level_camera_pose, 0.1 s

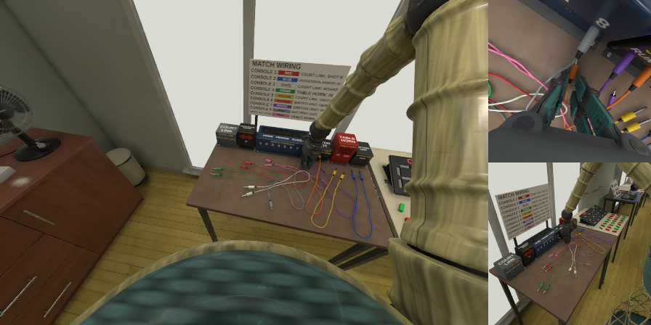R 334 659 585, 0 100 -1, 100 0 1, 15. Base. Camera 697, 0 74 67, 100 0 0
R583665396500600499600500501015 B500500500

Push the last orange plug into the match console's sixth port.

R583669397500600500600500501015
